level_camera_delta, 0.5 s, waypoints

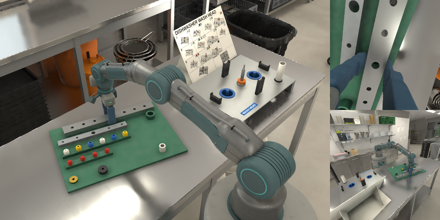R -253 1013 1175, -3 100 6, -44 -6 90, 44. Base. Camera 1041, 0 64 77, 100 -1 0

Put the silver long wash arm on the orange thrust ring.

R500477500500500500490 B500500500
